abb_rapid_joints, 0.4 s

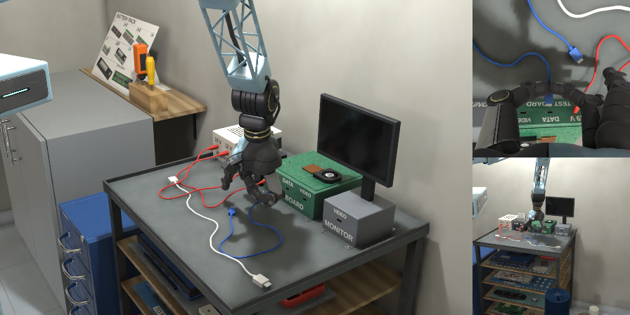R joints -27 66 32 99 -58 24 -62, 469 556 47, -3 17 -98, -92 38 10, 0, tips 0 -14 159, 30 102 173, 0 4 161, -30 102 173. Torso joints 680. Base. Camera 1010 -475 676, -46 79 -41, 86 51 0
MoveAbsJ [-26.7,65.8,31.8,99.4,-58.1,23.7,-62.5], vmax, fine, tool0;
g_MoveTo 0.0;
Set_thumb [0.0,-14.5,158.5];
Set_index [30.3,102.3,172.5];
Set_middle [0.0,4.3,161.5];
Set_ring [-30.3,102.1,172.8];
Set_torso [680.1];
Set_base [0.0,0.0,0.0];

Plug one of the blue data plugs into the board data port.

MoveAbsJ [-27.2,66.0,31.4,99.5,-58.3,23.0,-61.8], vmax, fine, tool0;
g_MoveTo 0.6;
Set_thumb [0.0,-7.6,154.5];
Set_index [30.3,108.4,168.5];
Set_middle [0.0,-7.6,153.5];
Set_ring [-30.3,109.0,168.6];
